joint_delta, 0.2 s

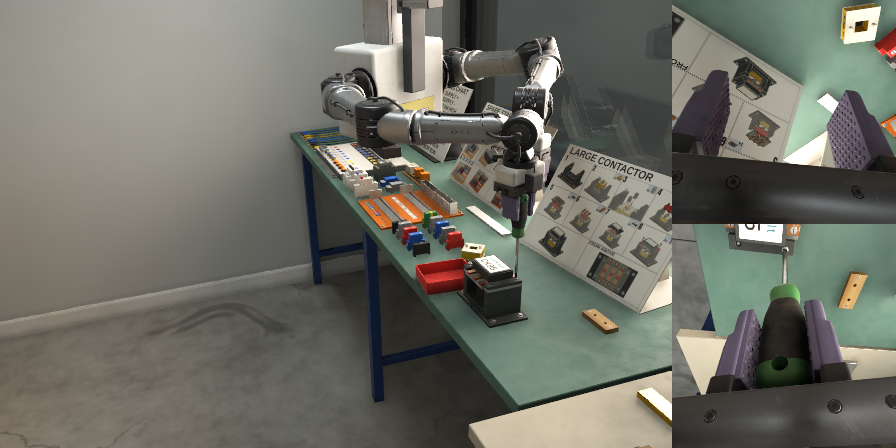R joints 91 31 -90 55 91 -91 31, 687 -292 256, 0 0 -100, 12 99 1, 31. L joints 101 -3 -106 65 109 -77 -18, 573 -106 258, 1 -6 -100, -99 -13 0, 75. Torso joints 393. Base. Camera 1372 -1295 763, -73 55 -40, 63 78 -7

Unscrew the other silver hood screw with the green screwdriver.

R495499499496495502192469 L498500499501499502501500 T503 B500500500
